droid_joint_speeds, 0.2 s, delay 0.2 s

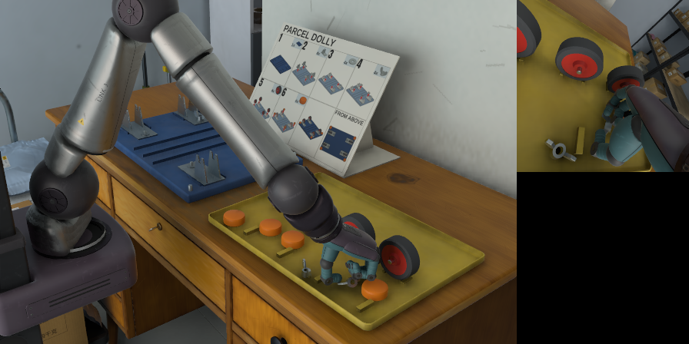R joints 42 28 -16 108 69 30 -93, 406 -358 7, 0 0 -100, 94 -33 0, 13, tips 17 27 106, 18 67 107, 6 44 75, -10 40 66, -21 39 60. Torso joints 523. Base. Camera -259 -977 661, 54 71 -44, 80 -60 0

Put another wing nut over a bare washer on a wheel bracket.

[-0.11, -0.15, -0.13, -0.04, -0.29, 0.11, 0.33, 0.67, -0.008, -0.046, 0.005, -0.005, 0.051, 0.000, 0.000, 0.000, 0.000, 0.000, 0.000, 0.000, 0.000, 0.000, 0.000, 0.000, 0.000, 0.000, 0.00]
